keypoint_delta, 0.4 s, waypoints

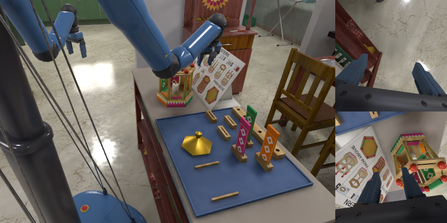R 193 443 1059, -7 92 37, -98 0 -20, 44. L -501 494 1259, 0 100 0, -87 0 49, 94. Base. Camera 1535, 2 57 82, 100 -3 0

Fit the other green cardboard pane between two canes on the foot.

R583502381493503495503503493 L500500500 B500500500
